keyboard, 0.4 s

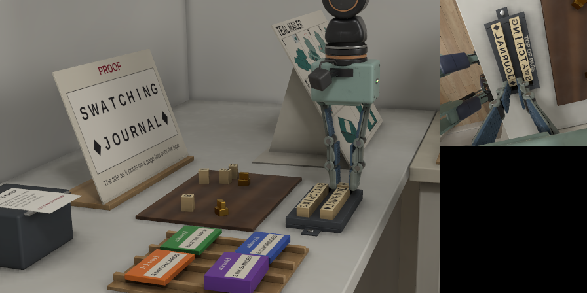R 188 331 1115, 1 100 0, -93 0 37, 17. Camera 377, -1 24 97, 100 3 0

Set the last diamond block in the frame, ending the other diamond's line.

> f4 s1 x6
